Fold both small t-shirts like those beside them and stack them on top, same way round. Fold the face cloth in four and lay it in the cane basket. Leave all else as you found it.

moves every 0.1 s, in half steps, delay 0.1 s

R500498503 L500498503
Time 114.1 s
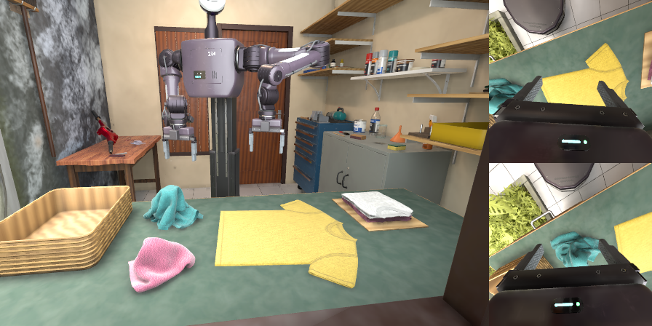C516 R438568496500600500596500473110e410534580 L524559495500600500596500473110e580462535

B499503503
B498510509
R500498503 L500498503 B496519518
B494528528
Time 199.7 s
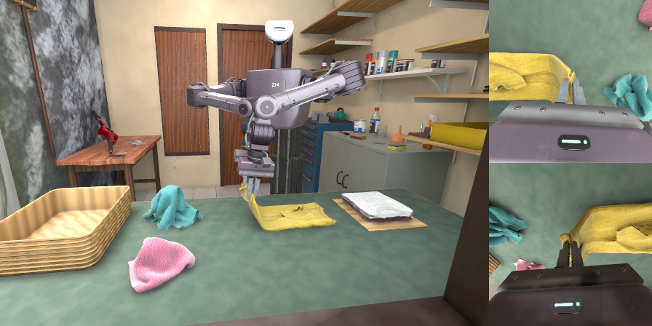C516 R510586473491596473598513512004e462504533 L513586444487599506402488486007e595490461

L506498500 B463546501
B462547500
B463545500
B466541500
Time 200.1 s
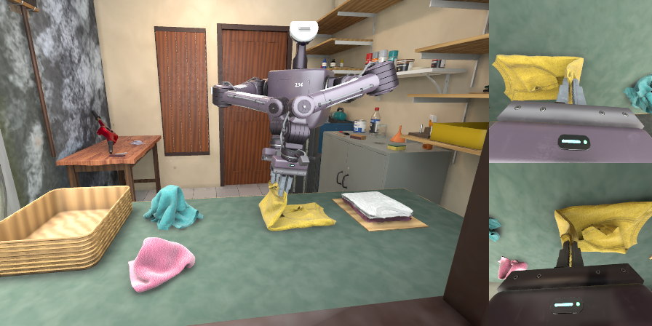C516 R541586476490596473598514512004e489504536 L545586447486599506402487486007e621490464

B471535500
B478527500
B487517500
B495506500
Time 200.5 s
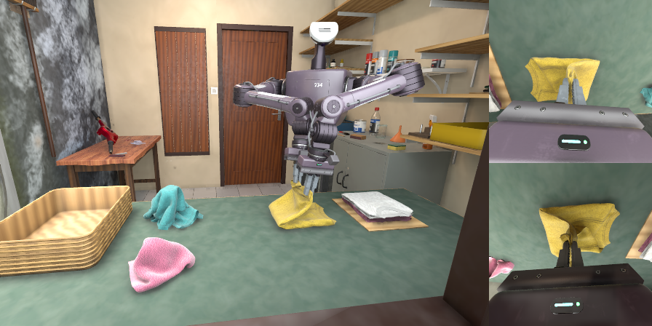C516 R557586478490596473598514512004e505504538 L560586449486599505402487486007e636490465

hold
hold
hold
hold
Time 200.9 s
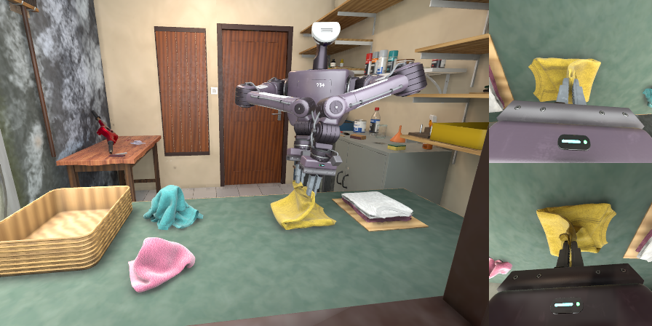C516 R555586478491596473598513512004e504504538 L559586449487599506402488486007e636490465

hold
hold
hold
hold
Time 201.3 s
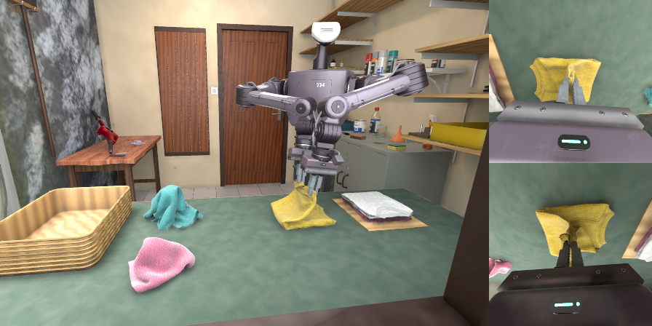C516 R557586478490596473598514512004e505504538 L560586449486599506402487486007e637490466

hold
hold
hold
hold
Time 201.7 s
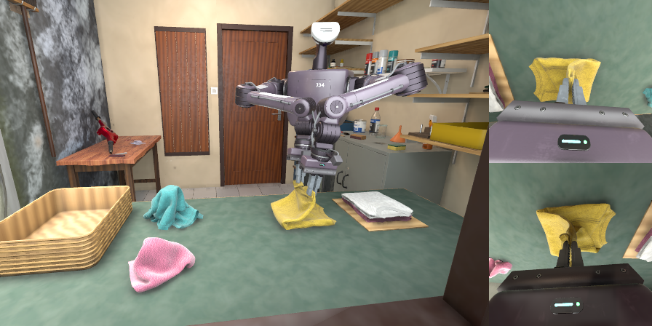C516 R556586478490596473598513512004e505504538 L560586449486599506402487486007e637490465

R500498503e501516501
Re497530506
Re500534506
R501502504499500501500 L501500504499500501500
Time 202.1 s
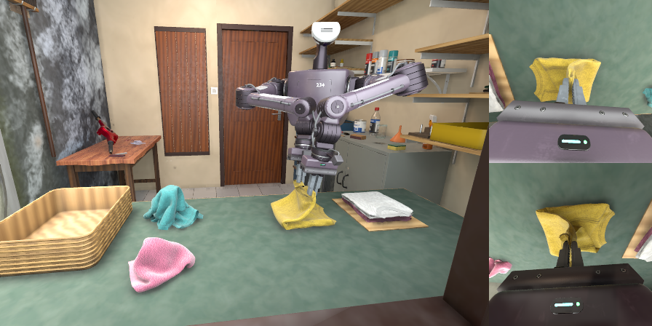C516 R556586478490596473598513512004e505509538 L560586449486599506402487486007e637490465

R507506505496500504500 L508506506498500504500
R512512508493500507500e510486491 L514512509498500507500
R517518509491502508500e516476485 L517518509500500508500
R518522511492502510500e523490484 L519524509499500511500
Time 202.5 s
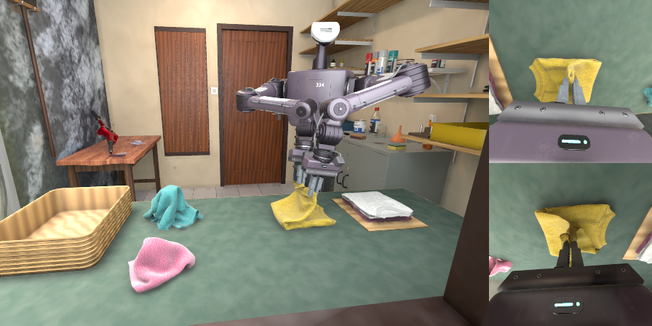C516 R559589479486594469598518511004e507507537 L562589450482598505403482486007e642492465

R519528512491502511500 L521528511498500513500
R518532511490502512500 L519528512497500514500
R518532511491502514500 L518530511498500515500
R517530509495502515500 L517532509498498515500
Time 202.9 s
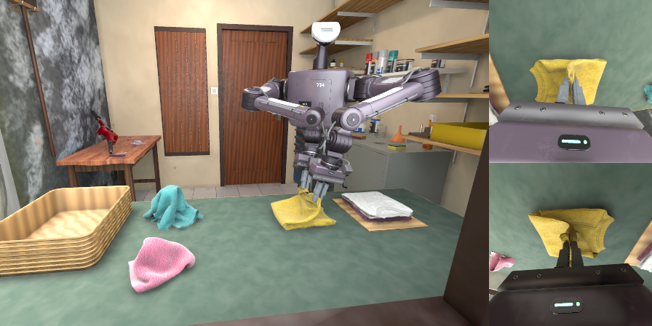C516 R563595480479591463596526509004e515510533 L566595452473596503405473486007e653497466

R517532509497502514500 L515534508498498515500
R514536509497504514500 L515534508498500515500
R511536509498504515500 L515534508498500515500
R511530506498502515500 L511532506498500515500
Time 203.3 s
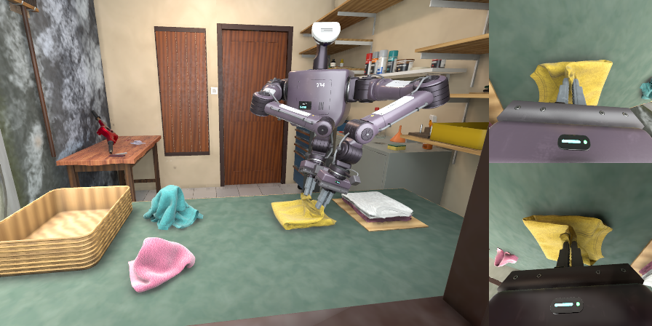C516 R566603481468587462593537506004e526515530 L570603453462592502408462486007e661502468

R510526505498502513500 L508528506498500513500
R504520504498502510500 L507520505498500510500
R501514504498502507500 L503514503498500507500
R501508504 L500506503498498504500
